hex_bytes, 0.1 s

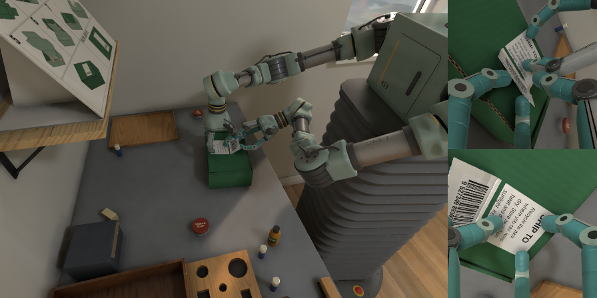R -14 606 692, -1 100 -1, -99 -1 -14, 49, tips 0 -33 147, 28 16 147, -27 15 146. L 72 596 705, -87 47 -13, -46 -88 -7, 28, tips 0 22 147, 20 -11 146, -19 -11 147. Base. Camera 696, 2 67 74, 100 -2 0

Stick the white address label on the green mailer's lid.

8008008008008008009F18008008008008008008008008007FA7E37B0800800800D008007ED7F6800800800800800800800800800
